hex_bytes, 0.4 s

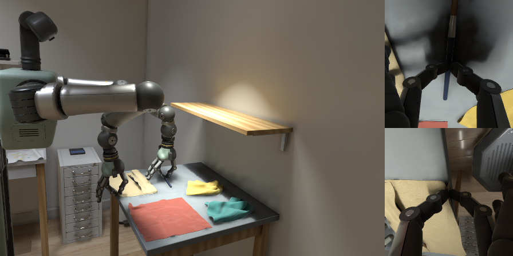R -279 536 1064, 15 99 7, -90 17 -41, 0, tips 0 -10 146, 23 78 145, 0 7 148, -23 78 145. L -96 535 1265, -2 100 1, 92 2 40, 0, tips 0 10 144, 23 -87 140, 0 -6 145, -23 -91 138. Base. Camera 560, 2 22 98, 100 -7 0

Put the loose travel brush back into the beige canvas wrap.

800800800800800800FFF8008008008008008008008008008008008008037FE733800800800CBF8008A780F80075A78F80074980E80077F7A1800800800
